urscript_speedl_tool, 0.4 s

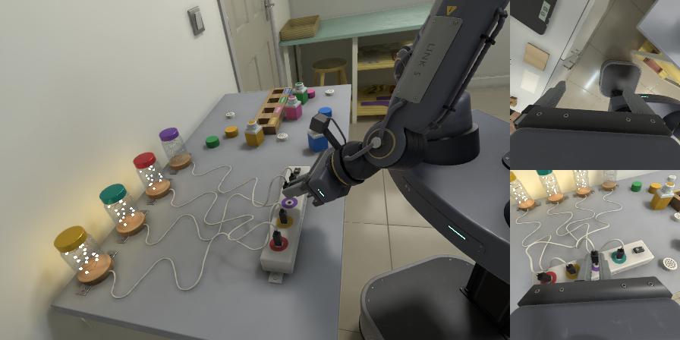R 1 388 460, -70 58 41, 50 -1 86, 12. L 200 223 58, 0 100 0, -25 0 97, 110. Base. Camera 1296, -11 58 81, 98 19 0

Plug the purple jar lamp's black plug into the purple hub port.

speedl(in_tool([-0.007, 0.002, 0.006, 0.02, 0.07, 0.01]), a=5) # right
rq_move(255) # right
speedl(in_tool([0.000, 0.001, 0.000, 0.00, 0.00, 0.00]), a=5) # left
rq_move(0) # left
set_base([0.000, 0.000, 0.000])
